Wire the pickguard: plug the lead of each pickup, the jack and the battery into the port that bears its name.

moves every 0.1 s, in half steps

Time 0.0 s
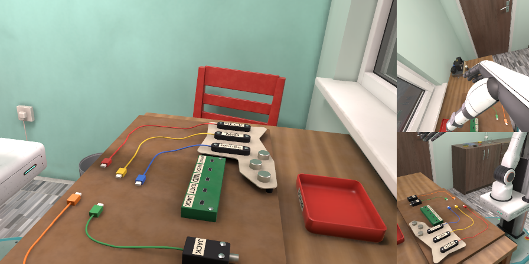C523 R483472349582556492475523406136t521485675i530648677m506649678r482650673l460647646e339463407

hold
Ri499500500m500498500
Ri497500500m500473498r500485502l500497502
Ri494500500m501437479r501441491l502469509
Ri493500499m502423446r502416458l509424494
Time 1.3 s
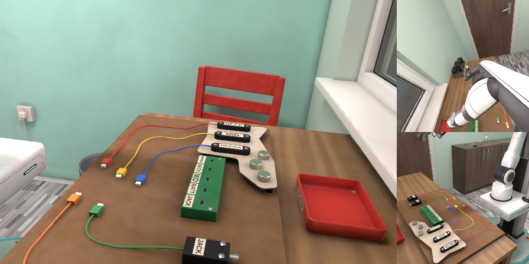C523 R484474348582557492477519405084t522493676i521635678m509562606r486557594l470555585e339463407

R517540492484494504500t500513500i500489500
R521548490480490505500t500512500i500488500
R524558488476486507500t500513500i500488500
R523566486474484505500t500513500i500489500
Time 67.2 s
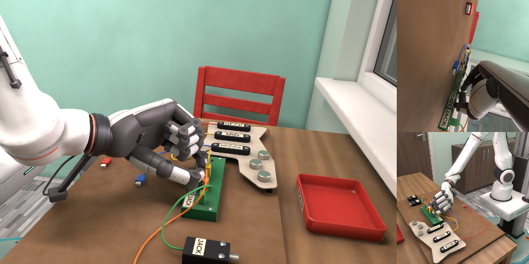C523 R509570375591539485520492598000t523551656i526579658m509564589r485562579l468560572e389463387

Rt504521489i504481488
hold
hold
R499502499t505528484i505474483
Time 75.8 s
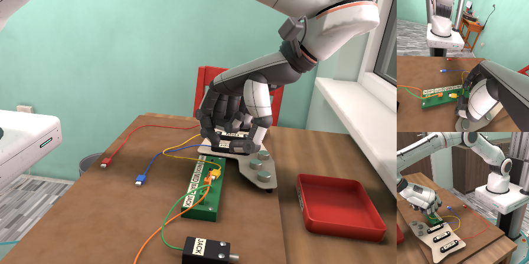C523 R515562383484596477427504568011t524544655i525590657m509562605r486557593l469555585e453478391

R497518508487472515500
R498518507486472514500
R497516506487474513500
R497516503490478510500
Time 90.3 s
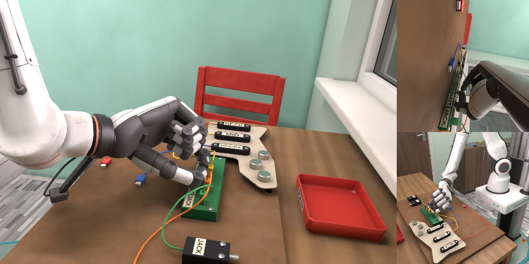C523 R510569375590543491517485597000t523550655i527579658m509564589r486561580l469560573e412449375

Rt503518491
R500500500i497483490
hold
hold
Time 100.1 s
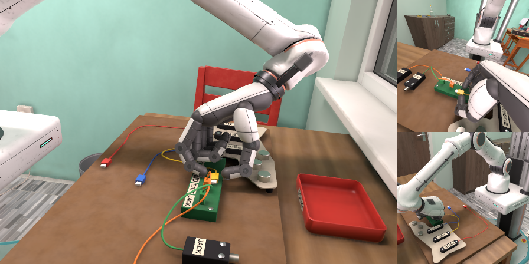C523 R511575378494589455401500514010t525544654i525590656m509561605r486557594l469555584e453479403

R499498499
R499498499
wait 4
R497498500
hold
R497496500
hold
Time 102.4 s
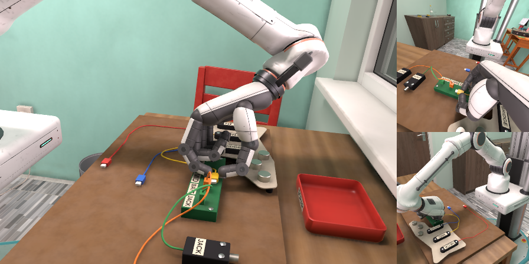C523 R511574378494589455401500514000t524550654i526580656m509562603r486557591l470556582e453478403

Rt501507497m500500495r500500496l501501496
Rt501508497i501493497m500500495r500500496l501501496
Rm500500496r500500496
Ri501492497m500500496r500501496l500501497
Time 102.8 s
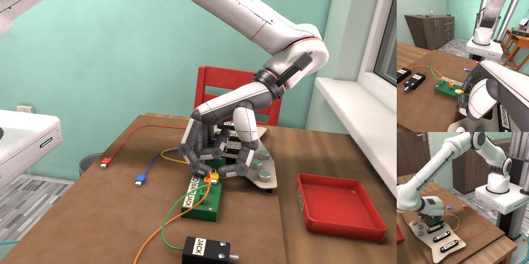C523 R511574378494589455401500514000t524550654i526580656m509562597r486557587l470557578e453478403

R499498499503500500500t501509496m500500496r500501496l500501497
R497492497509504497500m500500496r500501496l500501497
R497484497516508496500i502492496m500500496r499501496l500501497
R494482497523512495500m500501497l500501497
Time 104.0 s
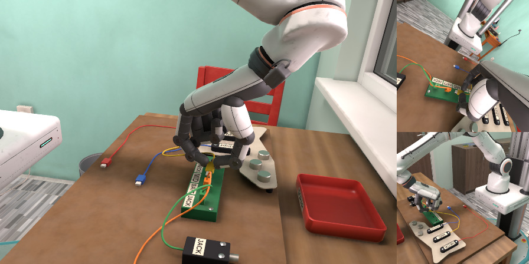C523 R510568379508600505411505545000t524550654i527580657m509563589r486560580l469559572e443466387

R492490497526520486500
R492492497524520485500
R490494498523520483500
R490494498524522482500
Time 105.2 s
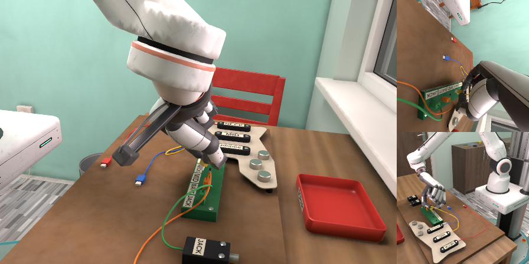C523 R509564379556577531446505584000t525550655i527580657m509564589r486560580l469559572e420452376

R492498500514526480500
R492498500513526482500
R494498500512526480500
R494500500512526480500
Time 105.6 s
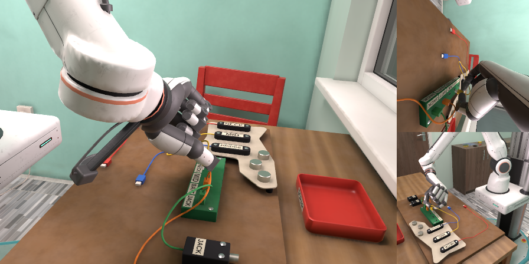C523 R509563378574563524467503594000t525550655i527580657m509564589r486560580l469559572e413449376

R493502501512528480500
R494502500510528482500t501510496i501490496
R496502501509528483500
R497504500509530483500
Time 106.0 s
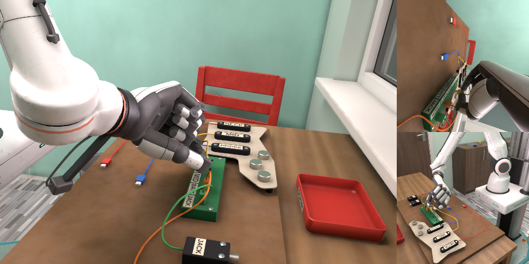C523 R508564377584552513486499599000t524550655i526579657m509564589r486560580l469559572e409447377

R497504500507530482500
R500504500506530483500
R500506500506530486500
R500508500506524489500
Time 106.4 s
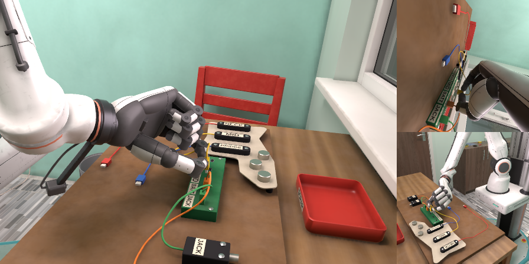C523 R509565376591541494509494599000t524550655i526579657m509564589r486560580l469559572e407446378

R501508499503516492500
R501506499501508496500
R500502500
hold
hold
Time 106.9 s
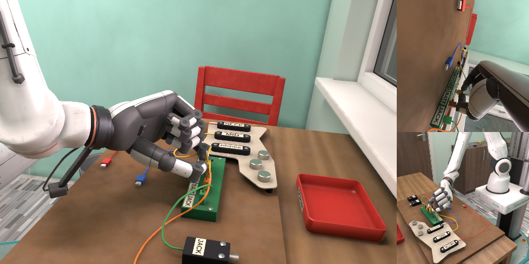C523 R509566375592538488516492598000t524550655i526579657m509564589r486560580l469559572e409447377

R499502499
R500506497
R500508497
hold
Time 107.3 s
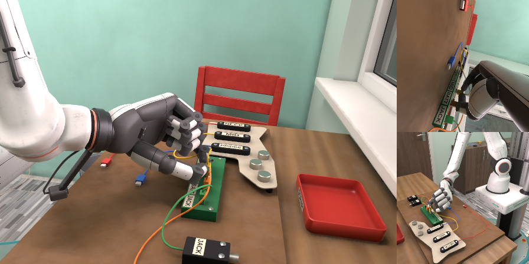C523 R509567375592538488516492598000t524550655i526579657m509564589r486560580l469559572e410447376

R500502500
R500500503
hold
R500498503
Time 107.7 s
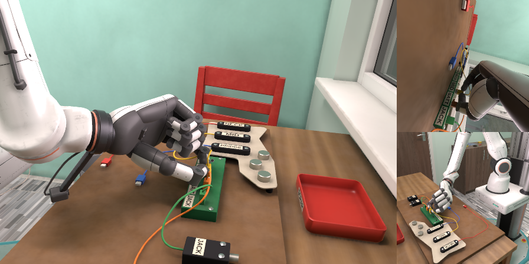C523 R510568375592538488516492598000t524550655i526579657m509564589r486560580l469559572e411448376

hold
R499500501
hold
R499500499
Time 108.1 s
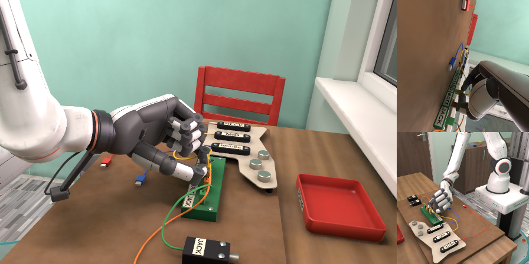C523 R510568375592538488516492598000t524550655i526579657m509564589r486560580l469559572e411448376

hold
R499500499
hold
R499500499
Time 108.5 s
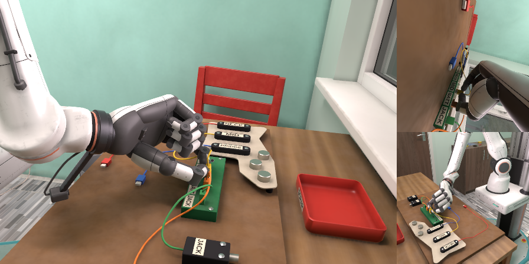C523 R510568375592538488516492598000t524550655i526579657m509564589r486560580l469559572e411448376

hold
hold
R499498499499498499500
R499498499499496499500
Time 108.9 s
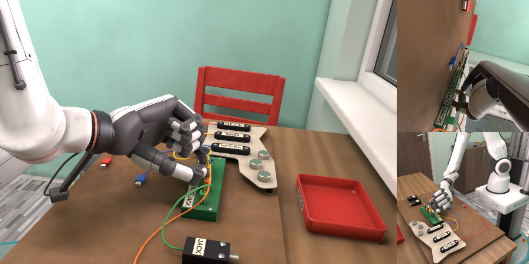C523 R509568375592538488516492598000t524550655i526579657m509564589r486560580l469559572e411448376

R499498499500494500500
R497498497500494500500
hold
R500500500t501510496r500501499
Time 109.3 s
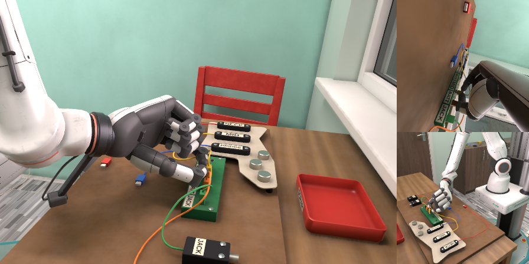C523 R509568375592538492512493599000t524550655i526579658m509564589r486560580l469559572e411448375

Rt501507497i501494497m500501499l500501500
R500502500t501506497m500501500
Rm500500501r499500500l500500501
hold
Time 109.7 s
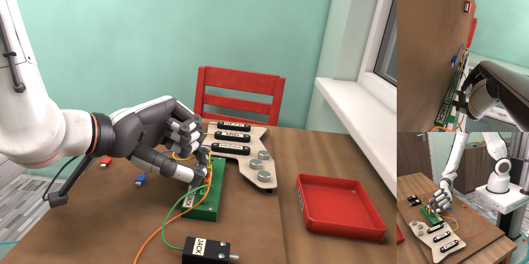C523 R509568375592538492512493599000t524550655i526579658m509564589r486561579l469560572e411448375

Rt501507497i501493496
Rt501508497i501492496l501500500
Rt502509496i502491495m500500499
Rt502510496i502490495
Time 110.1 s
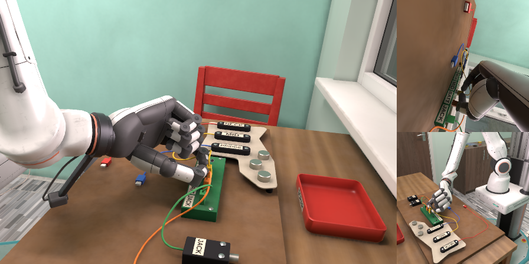C523 R509568375592538492512493599000t524550655i526579658m509564589r485561580l469559573e411448375

Rt502511495i502489494
R499502501500502500500
R499500501
R496500501500504500500
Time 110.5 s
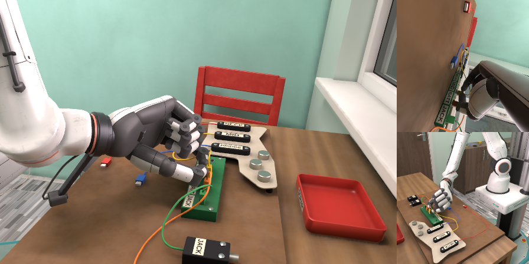C523 R509568375592538490513493599000t524550655i526579658m509564589r485561580l469559573e411448375

R496500501
R496500501500502500500t502510496i502490495
Rt502509496i502491495r500501499
Ri502492496
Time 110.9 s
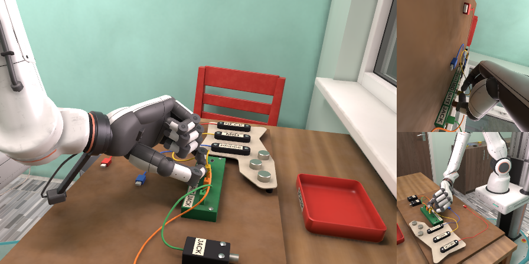C523 R509568375592538489515493599000t524550655i526579658m509564589r485561580l469559572e411448376

Ri502491495
Rt502510496
Rt502511495i502490494
hold
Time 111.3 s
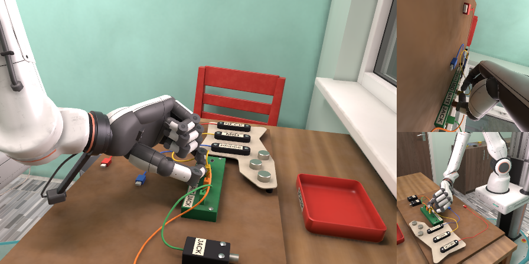C523 R509568375592538489515493599000t524551655i527579658m509564589r485561580l469559572e411448376

hold
hold
hold
R499498501
R497496500
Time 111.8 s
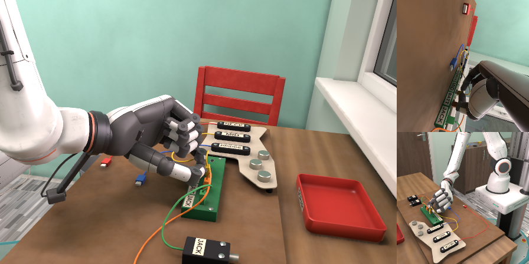C523 R508568375592538489515493599000t524551655i527579657m509564589r485561580l469559572e410448376

R497494500t501509495i500491495
R496496501t501507497i500494497
R496498501t501506497
Rm500500501
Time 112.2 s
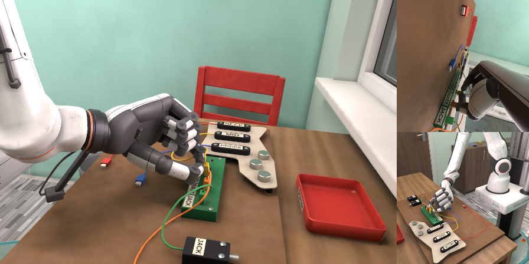C523 R508567375592538489515493599000t524550655i526579657m509564589r485561580l469559572e410447376

Rr500499500
hold
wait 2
R500502500
R500504500
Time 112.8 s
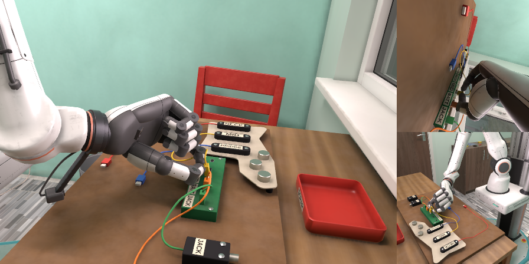C523 R508567375592538489515493599000t524550655i526579657m509564590r486561580l469559572e410447376

hold
R500502500
hold
hold
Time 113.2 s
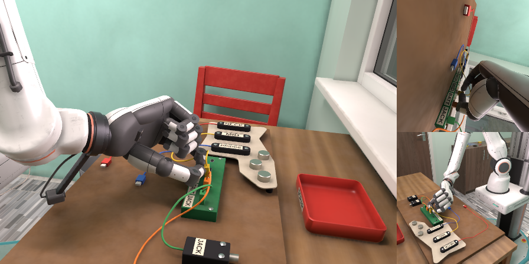C523 R508568375592538489515493599000t524550655i526579657m509564590r486561580l469559572e411448376

R500500500
R503500500
hold
R501500499
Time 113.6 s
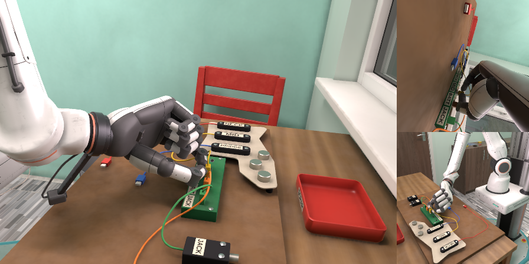C523 R509568375592538489515493599000t524550655i526579657m509564590r486561580l469559572e411448376

R501500499
hold
hold
hold
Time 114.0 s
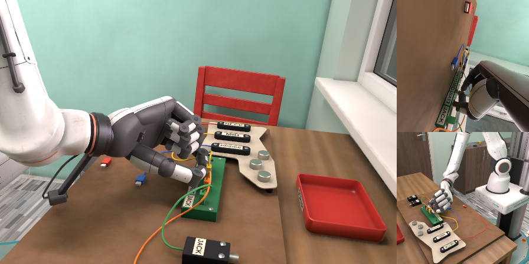C523 R509568375592538489515493599000t524550655i526579657m509564590r486561580l469559572e411448375

R500498500500502500500
R499496501500504500500
R497496503500504500500
R500498503500504500500
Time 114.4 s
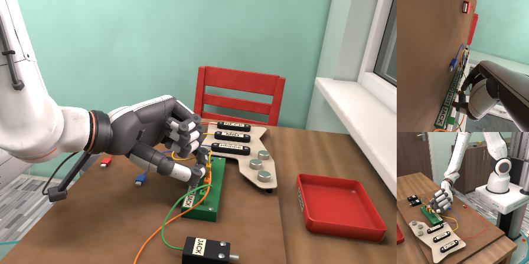C523 R509568375591538487517493598000t524550655i526579657m509564590r486561580l469559572e410447376

R501500501
hold
R497500500
R497502500
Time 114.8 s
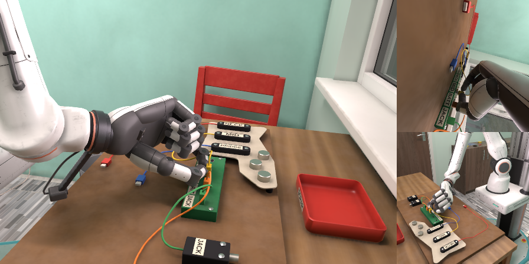C523 R509568375591538486518493598000t524550655i526579657m509564590r486561580l469559572e411447377

hold
hold
hold
Rt502510495i501490495m500500501r500500501l501499501
Rt502515493i502486492
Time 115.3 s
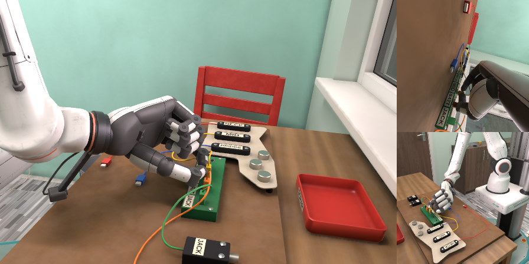C523 R509569375591538486518493598000t523550655i526579658m509564590r486560581l469559573e411448376

R499502501t502514494i502487493m500500499r500501500
R497502500t502510496i502491495r500501498l500501499
R499502499i502490495
R500504500t502512494i502489494
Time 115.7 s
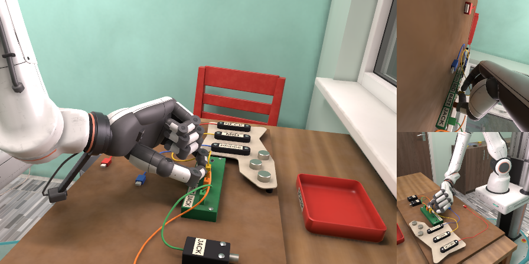C523 R509569375591538486518493598000t523550656i526579658m509564589r486561580l469559572e411448376

Rt503514493i503487493
Rt503510495i502491495
Ri502490495
Rt503512495i501489494
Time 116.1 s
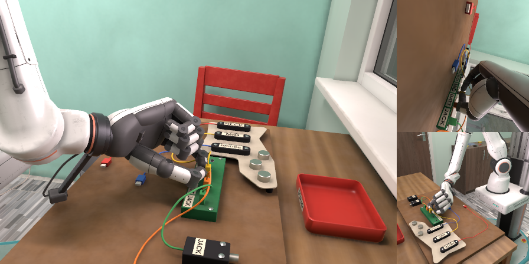C523 R509569375591538486518493598000t524550655i527579658m509564589r486561579l469560572e411448376

Rt502510496i501491495
hold
hold
hold
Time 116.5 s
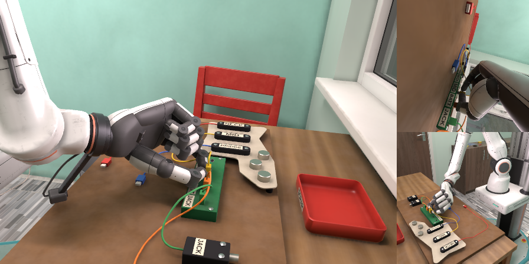C523 R509569375591538486518493598000t524550656i526579658m509564589r486561579l469560572e411448376

hold
hold
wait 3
R499500499
hold
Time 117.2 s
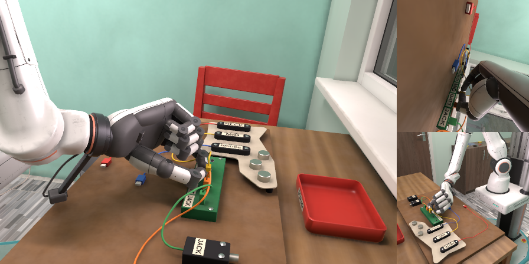C523 R509569375591538486518493598000t524550656i526579658m509564589r486561579l469560572e411448376

R499502499
R500502500
R499502501t502511494i502489494
R499502501t502513493i502488493
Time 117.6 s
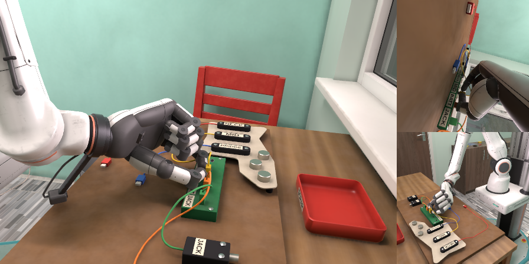C523 R509570375591538486518493598000t523550656i526579658m509564589r486561579l469560572e412448376

Rt503515492i503486492
R500502500t503517491i503485491
Rt503519491i503483490
Rt504520490i503481489
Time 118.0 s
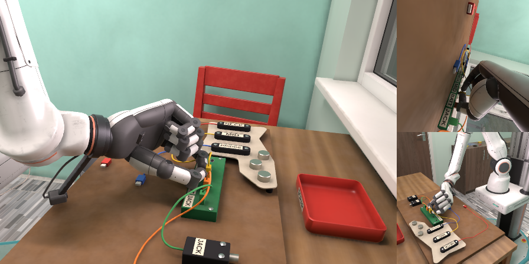C523 R509570375591538486518493598000t522550656i526579658m509564589r486561579l469560572e412448376

hold
hold
R497502500500502500500t505524487i504478486
Rt505529483i505474482
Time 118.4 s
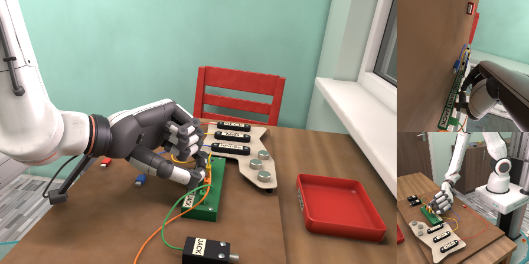C523 R509570375591538485519493598000t523551656i527579658m509564589r486561579l469560572e412448376

R500504500500502500500t506530482i506473481
R499504501500504500500
R497504500i506472481
R499504499
